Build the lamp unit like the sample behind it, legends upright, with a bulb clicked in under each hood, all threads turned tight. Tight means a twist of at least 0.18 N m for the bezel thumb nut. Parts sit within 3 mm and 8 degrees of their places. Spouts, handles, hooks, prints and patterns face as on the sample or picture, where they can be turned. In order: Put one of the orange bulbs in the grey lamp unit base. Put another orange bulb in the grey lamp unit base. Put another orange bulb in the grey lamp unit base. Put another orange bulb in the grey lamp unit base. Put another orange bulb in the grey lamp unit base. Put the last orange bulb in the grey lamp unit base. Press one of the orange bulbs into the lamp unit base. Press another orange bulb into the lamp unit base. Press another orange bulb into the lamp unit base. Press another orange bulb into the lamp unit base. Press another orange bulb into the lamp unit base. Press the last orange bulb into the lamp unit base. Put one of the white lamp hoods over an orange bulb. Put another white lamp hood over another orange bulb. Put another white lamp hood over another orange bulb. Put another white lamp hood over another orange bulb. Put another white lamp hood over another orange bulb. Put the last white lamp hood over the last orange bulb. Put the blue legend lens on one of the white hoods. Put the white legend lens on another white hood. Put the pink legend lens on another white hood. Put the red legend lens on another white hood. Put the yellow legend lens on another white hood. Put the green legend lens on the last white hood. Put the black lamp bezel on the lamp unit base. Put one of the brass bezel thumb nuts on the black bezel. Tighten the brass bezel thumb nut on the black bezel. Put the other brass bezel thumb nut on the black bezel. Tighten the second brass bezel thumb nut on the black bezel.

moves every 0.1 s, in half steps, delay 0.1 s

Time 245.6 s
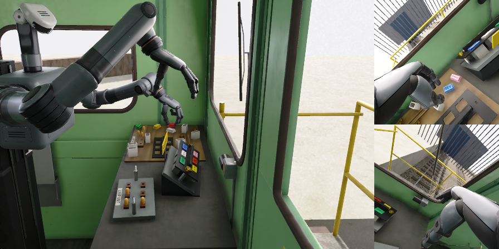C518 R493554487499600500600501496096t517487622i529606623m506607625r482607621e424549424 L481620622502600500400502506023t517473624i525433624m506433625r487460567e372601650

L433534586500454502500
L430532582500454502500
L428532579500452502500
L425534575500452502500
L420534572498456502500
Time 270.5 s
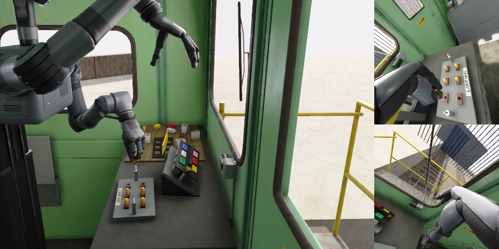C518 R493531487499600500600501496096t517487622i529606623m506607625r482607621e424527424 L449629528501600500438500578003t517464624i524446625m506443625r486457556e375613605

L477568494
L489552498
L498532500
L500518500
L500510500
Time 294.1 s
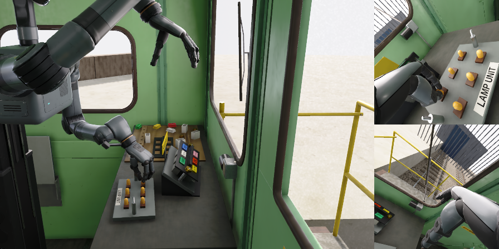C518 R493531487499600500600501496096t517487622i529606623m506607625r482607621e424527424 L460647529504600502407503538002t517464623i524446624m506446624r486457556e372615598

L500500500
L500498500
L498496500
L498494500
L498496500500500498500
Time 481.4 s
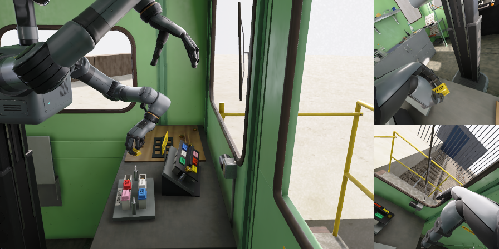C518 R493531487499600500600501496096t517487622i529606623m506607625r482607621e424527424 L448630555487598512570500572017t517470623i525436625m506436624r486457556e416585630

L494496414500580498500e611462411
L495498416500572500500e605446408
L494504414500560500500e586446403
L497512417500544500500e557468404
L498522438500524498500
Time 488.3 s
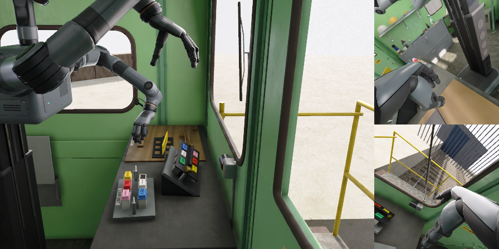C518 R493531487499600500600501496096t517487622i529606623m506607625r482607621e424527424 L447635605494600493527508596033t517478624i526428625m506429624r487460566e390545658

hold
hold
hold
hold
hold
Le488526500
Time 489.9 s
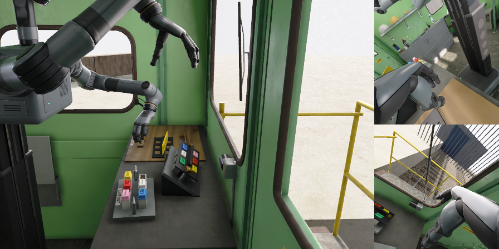C518 R493531487499600500600501496096t517487622i529606623m506607625r482607621e424527424 L447635605494600493527508596033t517478624i526428625m506429624r487460566e376578650

L500500500e488578441
Le496574436
Le501570429
Le508564424
Le510548434
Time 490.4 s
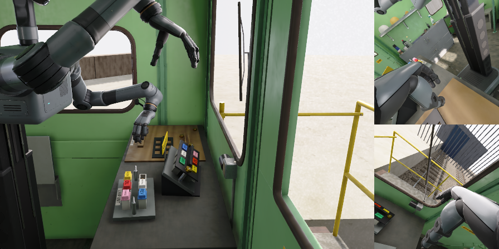C518 R493531487499600500600501496096t517487622i529606623m506607625r482607621e424527424 L447635605494600493527508596033t517478624i526428625m506429624r487460566e373598634

hold
hold
hold
L498498502m500499500
L497496517t500501500i500499500e495490517
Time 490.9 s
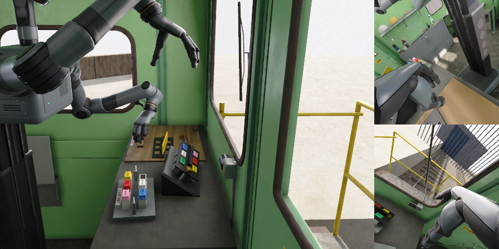C518 R493531487499600500600501496096t517487622i529606623m506607625r482607621e424527424 L447635605494600493527508596033t517478624i526428625m506429624r487460566e374604625

L494494535500496500500e486476537
L488498561500486498500e468458556
L483502582500474498500e451442563
L477506597497462496500e438438557
L478508601497452494500e436458529
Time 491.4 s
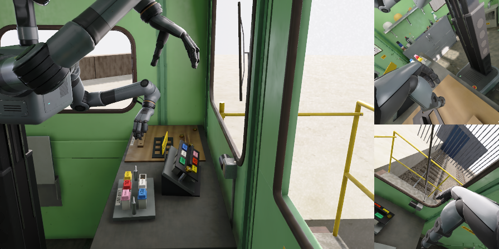C518 R493531487499600500600501496096t517487622i529606623m506607625r482607621e424527424 L444635620496600493514508599035t517479624i526427625m506428624r487460566e365593639

L478510601499448496500
L479510599501448496500
L480512601501448496500
L478512601501448496500
L478510601501448496500
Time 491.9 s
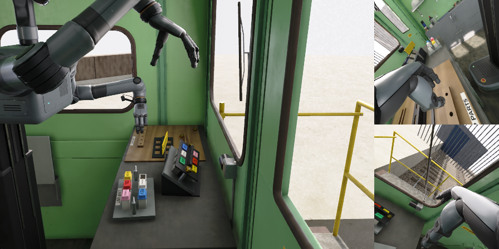C518 R493531487499600500600501496096t517487622i529606623m506607625r482607621e424527424 L439637647504600491467509594035t517479624i526427625m506428624r487460566e353590637

L478510601503446495500
L478510601503448495500
L479510599503448495500
L479510599504448497500
L479512599504448497500
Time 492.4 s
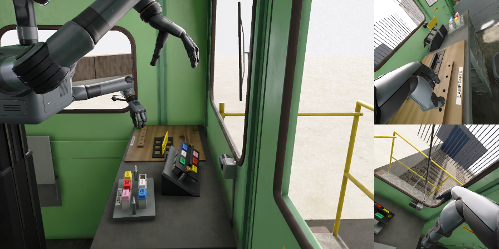C518 R493531487499600500600501496096t517487622i529606623m506607625r482607621e424527424 L434640674512599497427511567035t517479624i526427625m506428624r487460566e349591635

L481510598506448497500
L481510598506448497500
L482508592506454497500
L485508583504462499500
L490506564504474499500
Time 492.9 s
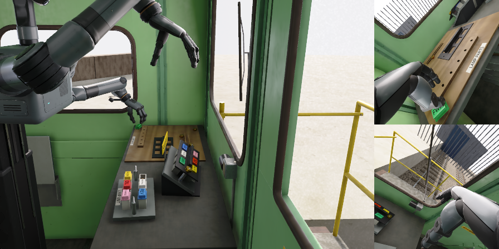C518 R493531487499600500600501496096t517487622i529606623m506607625r482607621e424527424 L429642698514599505406511532035t517479624i526427625m506428624r487460566e350591635

L494504548504488499500
L498502525502496500500
hold
hold
hold
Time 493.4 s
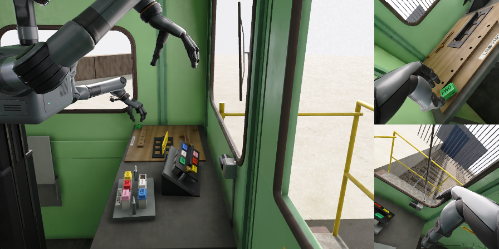C518 R493531487499600500600501496096t517487622i529606623m506607625r482607621e424527424 L427643709513599508403511520035t517479624i526427625m506428624r487460566e353590638

L501504492
L504510485
L503518483
L502522488502500500500
L501524494
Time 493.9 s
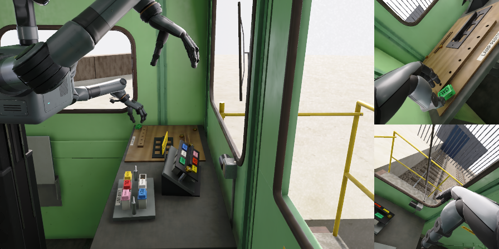C518 R493531487499600500600501496096t517487622i529606623m506607625r482607621e424527424 L427646706513599508403511520035t517479624i526427625m506428624r487460566e352592636

L502522498
L500518498
L500514500
hold
hold
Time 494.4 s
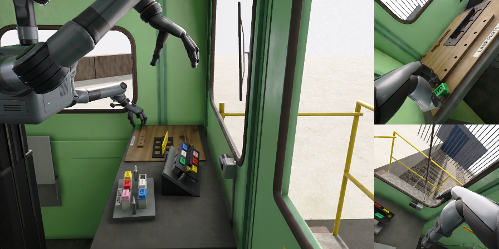C518 R493531487499600500600501496096t517487622i529606623m506607625r482607621e424527424 L428651706513599509403511521035t517479624i526427625m506428624r487460566e353593635

hold
Lt500497500i500503500m500503500
Lt500495500i500505500m500505500
Lt500495500
Lt500495500i500505500m500505500
Lt500496500i500505500m500505500
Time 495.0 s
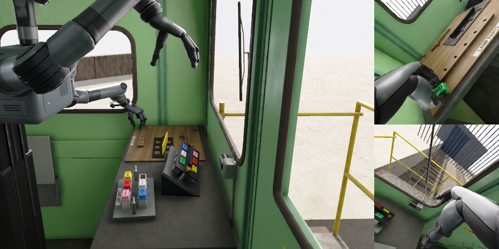C518 R493531487499600500600501496096t517487622i529606623m506607625r482607621e424527424 L428651706513599509403511521024t517474624i525433625m506433624r487460566e354593635

Lt500496500i500505500m500505500
Lt500496500i499505500m500505500
Lt500498499i500502499m500501499
Lt501492498i500504499m500503499r500500499
Lt501486496i500506498m500505497r500500497
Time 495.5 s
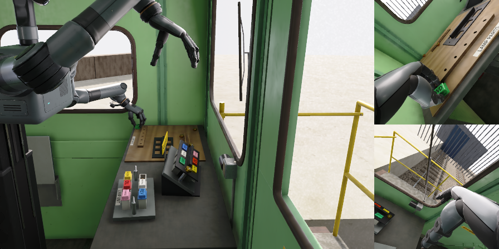C518 R493531487499600500600501496096t517487622i529606623m506607625r482607621e424527424 L428651706513599509403511521019t517472624i525437625m506437624r487460566e354593635

L500498500t502484495i499507498m500506497
L504480497i499508497m500507497r500500497
L509462492r500500497
L531450477
L554448459i499508498r500500497
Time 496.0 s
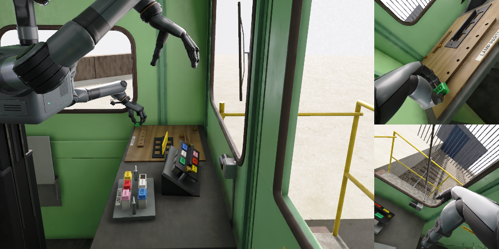C518 R493531487499600500600501496096t517487622i529606623m506607625r482607621e424527424 L431644704513599509403511520017t517471623i525437624m506437624r487460562e352592635

L572454444500498500500
L581462436500496500500t501485496r500500497
L584466432500496500500
L584466430500496500500
L579466424500494500500t502485496r500499499
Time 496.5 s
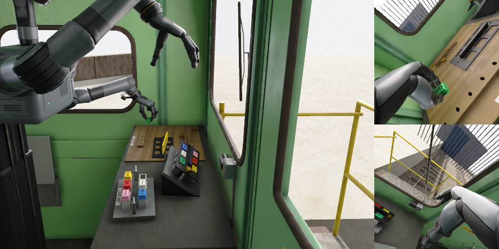C518 R493531487499600500600501496096t517487622i529606623m506607625r482607621e424527424 L452634687513599510402511518017t516471623i525437625m506437624r487460558e354595633

L575468423500494498500
L574468419500496498500
L572468418500496500500r500499499
L567468414500494500500
L563468413498494500500
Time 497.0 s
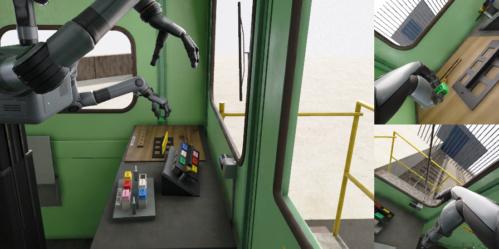C518 R493531487499600500600501496096t517487622i529606623m506607625r482607621e424527424 L469626667512599510401511513017t517471623i525437625m506437624r487458557e360598631

L556466410498496500500
L551466405500496500500
L547468401500494500500
L543468400500494498500e543520477
L534468399500496500500e543518475
